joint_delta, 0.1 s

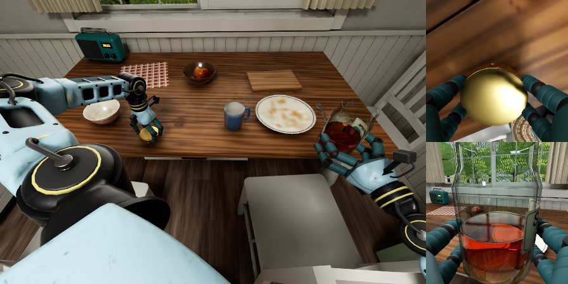R joints 36 28 -50 103 -97 17 -127, 564 76 236, 47 88 1, 88 -47 0, 73, tips 19 -45 131, 19 44 131, -19 44 131, -19 -44 131. L joints 84 105 -107 89 -88 66 -90, 312 619 34, 0 0 -100, 28 -96 0, 59, tips 19 34 130, 19 -41 131, -19 -42 131, -19 36 131. Torso joints 650. Camera 138 59 588, 44 48 -76, 72 -69 -2

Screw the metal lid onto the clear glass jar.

R501500501500496500504485t500535493i500448484m500449484r500551484 L511524558568476569663485t499468490i500551481m500551482r500452479
